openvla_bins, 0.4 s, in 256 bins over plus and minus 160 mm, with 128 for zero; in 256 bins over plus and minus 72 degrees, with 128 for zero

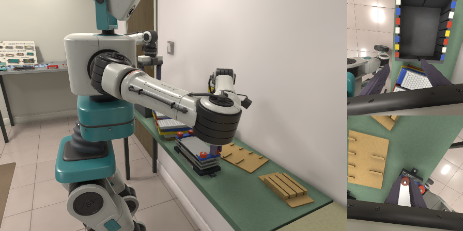R 151 123 823, -2 93 37, -69 25 -68, 22. L -125 -160 1260, -3 93 37, 77 -22 60, 91. Base. Camera 500, 2 -93 -37

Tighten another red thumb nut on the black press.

128 128 128 127 154 138 28 128 128 128 128 128 128 181 128 128 128
